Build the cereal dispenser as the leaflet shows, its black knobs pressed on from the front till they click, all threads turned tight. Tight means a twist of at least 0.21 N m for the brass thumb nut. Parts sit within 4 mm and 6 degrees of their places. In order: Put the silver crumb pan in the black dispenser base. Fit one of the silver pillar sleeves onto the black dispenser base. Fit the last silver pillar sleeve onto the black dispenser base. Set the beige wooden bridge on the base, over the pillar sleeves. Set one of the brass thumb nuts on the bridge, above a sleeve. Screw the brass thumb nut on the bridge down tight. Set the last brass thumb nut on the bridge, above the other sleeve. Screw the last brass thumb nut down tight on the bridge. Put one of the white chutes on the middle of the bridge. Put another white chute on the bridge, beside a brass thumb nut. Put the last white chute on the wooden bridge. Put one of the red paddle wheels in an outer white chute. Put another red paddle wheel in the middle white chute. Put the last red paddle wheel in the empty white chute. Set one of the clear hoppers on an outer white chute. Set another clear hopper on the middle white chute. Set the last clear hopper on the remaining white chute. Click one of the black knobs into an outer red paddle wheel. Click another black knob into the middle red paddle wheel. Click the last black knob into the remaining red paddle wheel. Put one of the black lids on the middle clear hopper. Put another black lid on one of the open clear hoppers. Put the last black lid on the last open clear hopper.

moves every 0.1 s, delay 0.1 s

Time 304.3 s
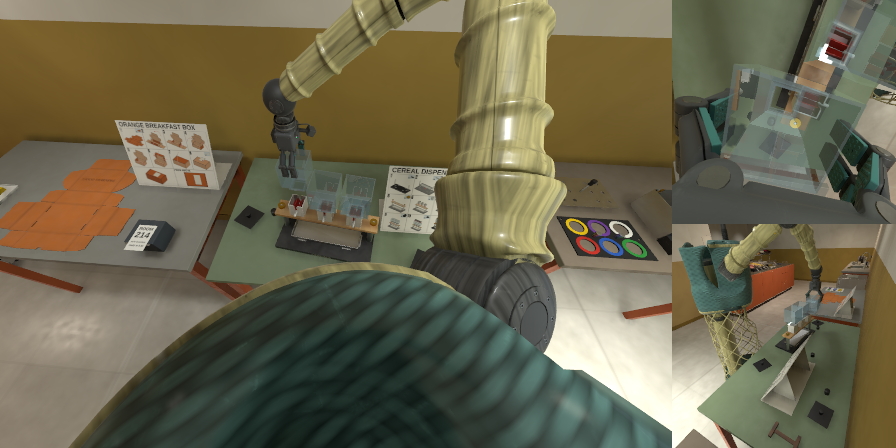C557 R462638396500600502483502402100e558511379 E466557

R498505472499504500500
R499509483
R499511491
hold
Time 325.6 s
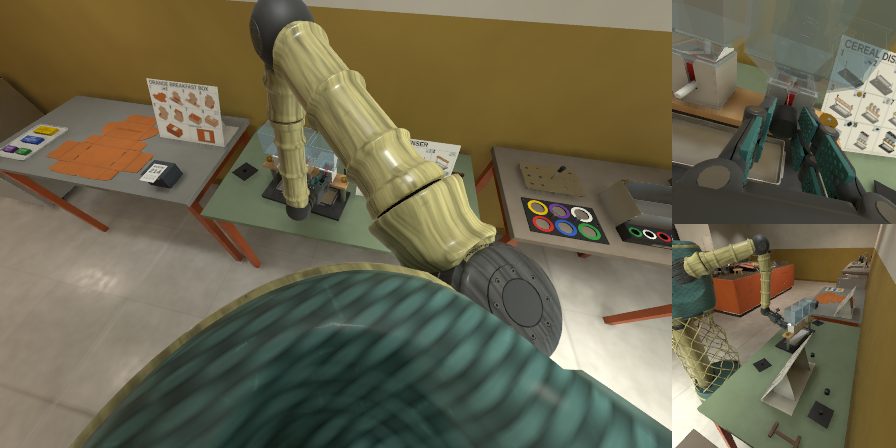C557 R484680417532534588594501466029e476540373 E466557

hold
hold
hold
hold
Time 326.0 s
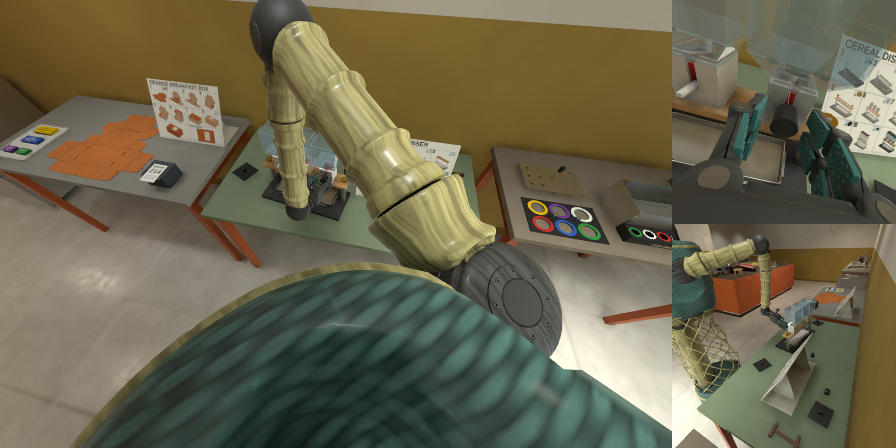C557 R484681417532534588594501466050e476541373 E466557

hold
Re511501507
R500500499e526504516
Re535507521
R501501500e537510521
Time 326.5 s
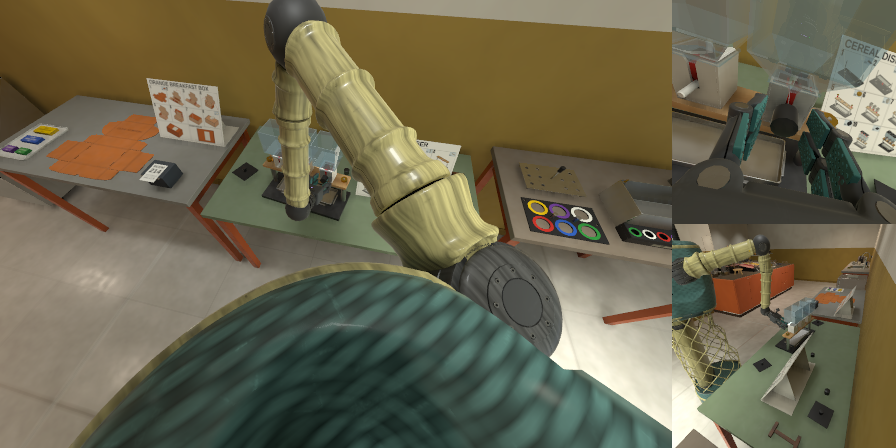C557 R484680417532534588594501466050e482541377 E466557

Re540511521
Re539513519
R500500500e538514517
R500501499e538516516
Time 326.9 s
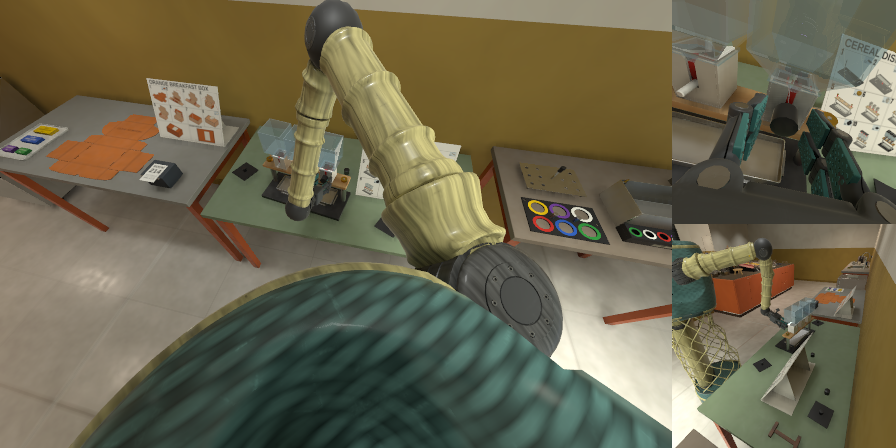C557 R484680417532534588594501465050e499546386 E466557

Re536516514
R500500500500499500500e536517512
Re534519510
R499500499e534520509
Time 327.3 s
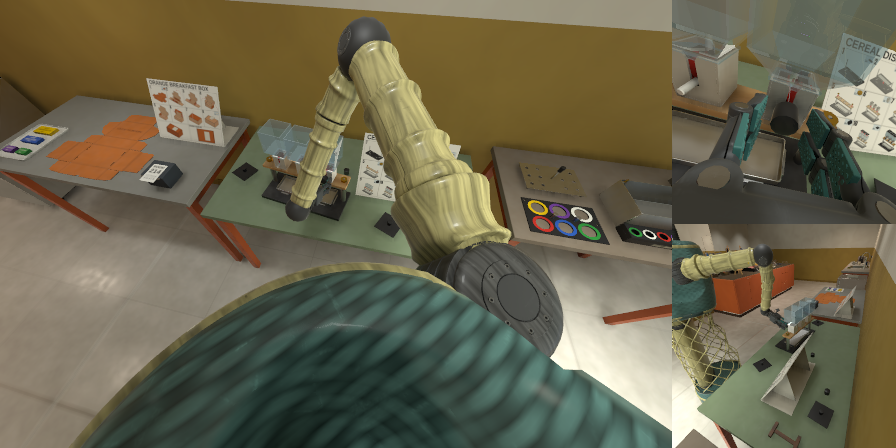C557 R484680417532534588594501466050e515553392 E466557

Re534522508
Re531523506
R500501500e530521505
Re531522504
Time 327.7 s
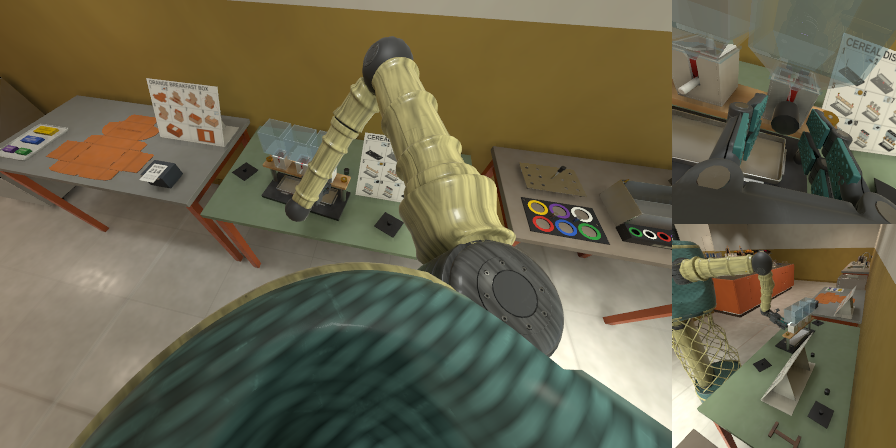C557 R484680416532534588594501466050e529563395 E466557

hold
R500500499e528524502
hold
hold
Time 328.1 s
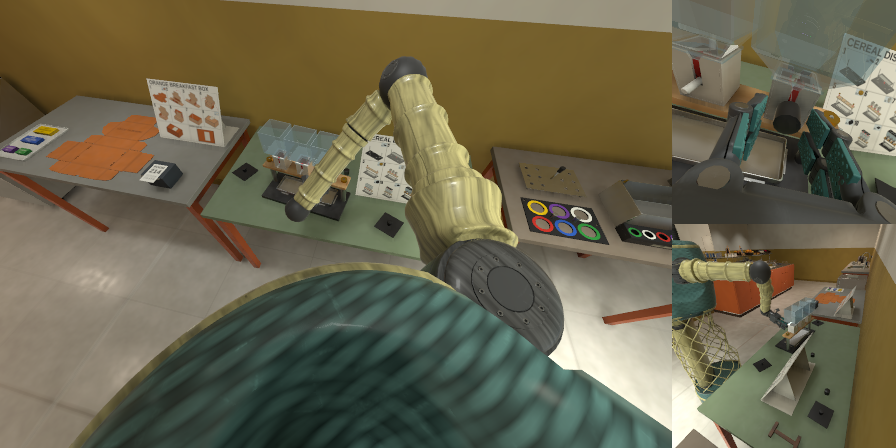C557 R485681416532534588594501465050e541572396 E466557

hold
Re523520498
R499500499
hold
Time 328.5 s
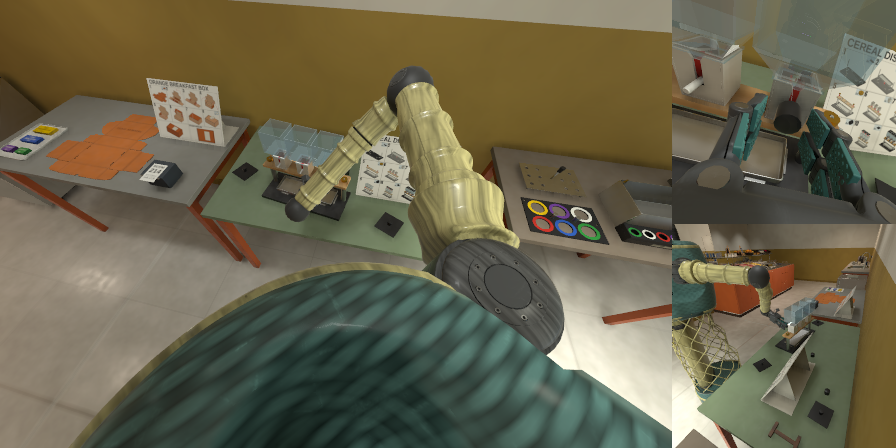C557 R485680417532534588594501465050e547577397 E466557

hold
R494497488500500500506e488492501
R492490478499500500500e480485501
R492472478496500501500
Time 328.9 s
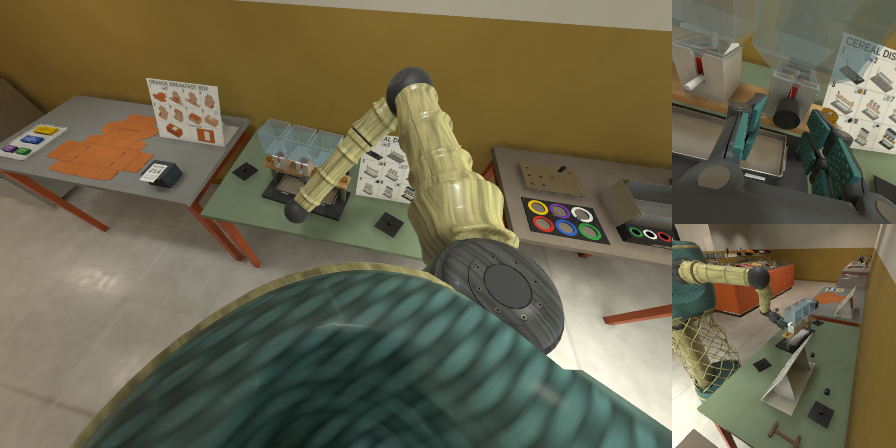C557 R483679413532534589594501466056e546577396 E466557

R494455482491500503500e519465499
R495445483484501506500e538459496
R495442482479501508500e548460492
R494440483475500509500e558462488
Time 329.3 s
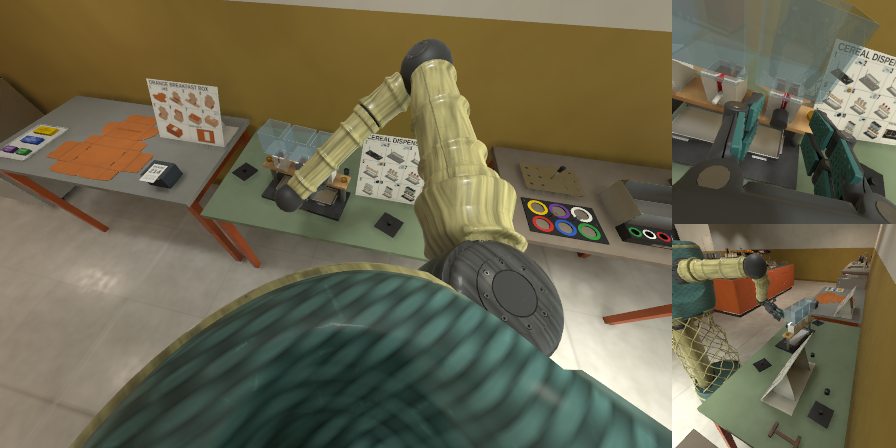C557 R480660405529551581594501466056e552564396 E466557

R496440487471500510500e564467484
R504445502470501511500e568476479
R511451520469504512500e567489477
R516466536470511513500e556501480
